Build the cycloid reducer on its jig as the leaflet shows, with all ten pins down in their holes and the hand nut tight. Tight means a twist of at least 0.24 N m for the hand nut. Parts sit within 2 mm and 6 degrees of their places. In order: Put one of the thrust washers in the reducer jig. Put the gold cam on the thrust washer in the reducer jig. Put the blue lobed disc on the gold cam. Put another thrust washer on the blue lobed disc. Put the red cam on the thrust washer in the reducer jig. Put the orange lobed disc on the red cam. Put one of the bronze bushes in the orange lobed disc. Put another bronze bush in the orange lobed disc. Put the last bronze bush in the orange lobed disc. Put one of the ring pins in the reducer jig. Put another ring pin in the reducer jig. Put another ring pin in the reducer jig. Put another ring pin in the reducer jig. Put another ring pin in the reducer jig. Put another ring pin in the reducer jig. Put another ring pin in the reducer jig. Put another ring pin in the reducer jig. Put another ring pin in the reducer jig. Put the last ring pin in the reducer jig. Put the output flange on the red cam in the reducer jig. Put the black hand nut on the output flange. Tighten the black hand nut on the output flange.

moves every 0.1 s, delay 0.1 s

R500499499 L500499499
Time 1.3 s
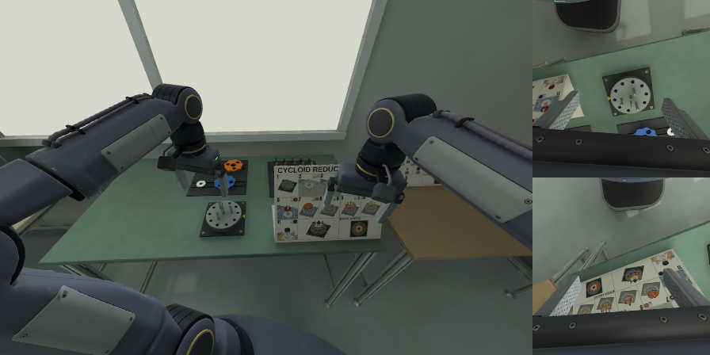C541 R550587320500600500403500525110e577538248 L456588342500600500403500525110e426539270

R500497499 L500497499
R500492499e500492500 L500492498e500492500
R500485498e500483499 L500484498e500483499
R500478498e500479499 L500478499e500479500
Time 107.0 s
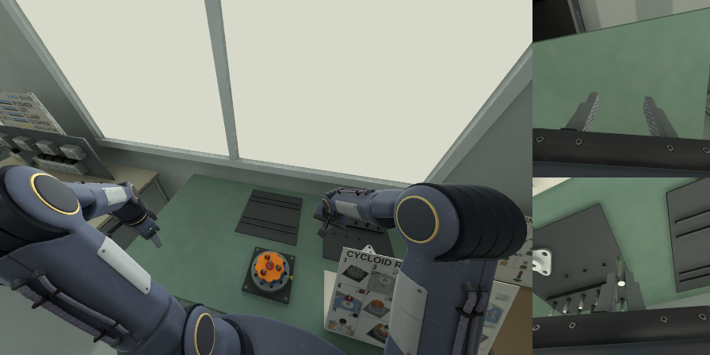C541 R558658359514595526413500549011e558548288 L397649338500600500413500549059e427541284

R451502479e473496493
R450503478e472498492
R451502479e470499491
R451502479e470500491
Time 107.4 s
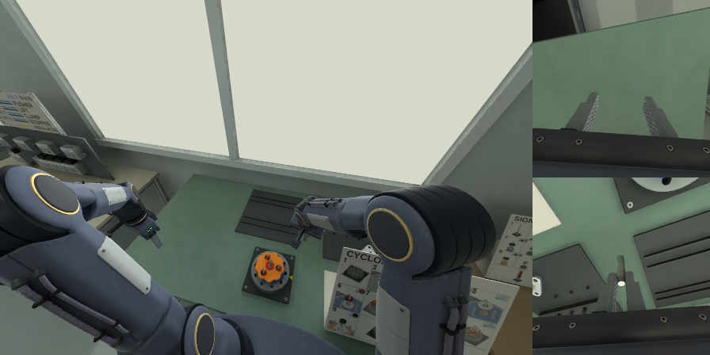C541 R536659351515595526413500549011e545546284 L397649338500600500413500549059e427541284

R452502479
R457502481
R465502485
R476501489
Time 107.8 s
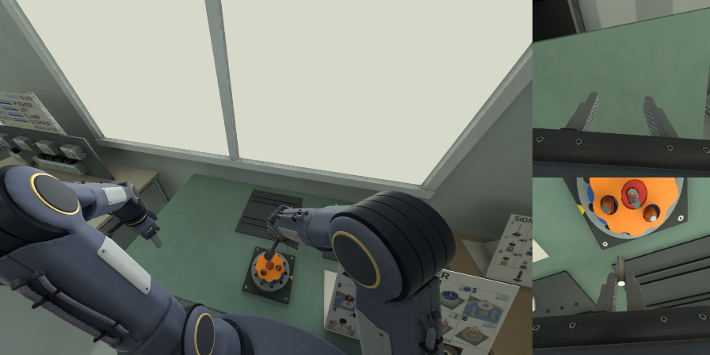C541 R517661343515595526413500549011e532546280 L398649338500600500413500549059e427541284

R485500493
R493499496
hold
hold
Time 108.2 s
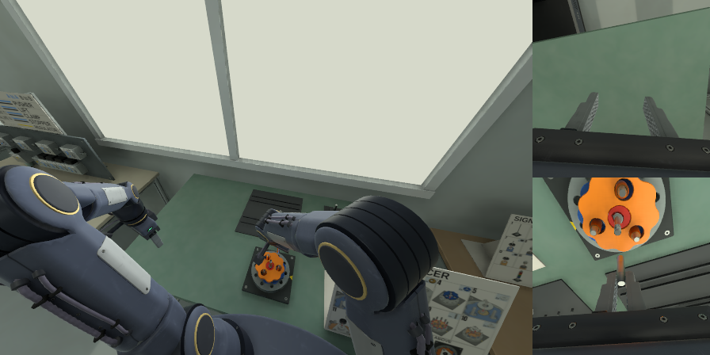C541 R511661340514595526413500549011e528547278 L398649338500600500413500549059e427541284

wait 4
R502499499
hold
hold
hold
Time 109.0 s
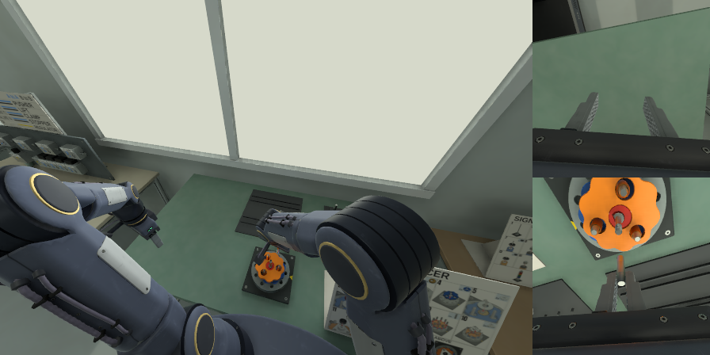C541 R511661340514595526413500549011e528547278 L398649338500600500413500549059e427541284

R500505499
R501510498
R501513498
R501513499
